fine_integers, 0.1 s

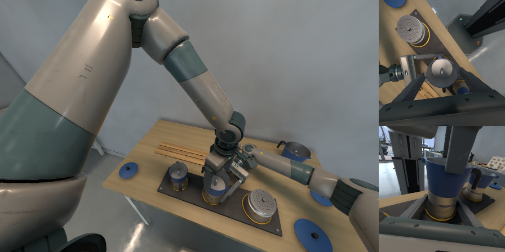R 420 -17 45, -75 57 -34, 60 80 0, 88. L 418 -16 166, 0 0 -100, -84 55 0, 112. Base. Camera 138 22 641, 75 21 -63, 26 -96 0
42041,-1711,4517,-6185,-18460,-4367,8831,41820,-1635,16613,14961,-27571,33,11215,0,0,0

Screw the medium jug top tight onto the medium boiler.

42022,-1711,4441,-6178,-18481,-4361,7830,41841,-1643,15013,15257,-27414,20,11215,0,-3,-1
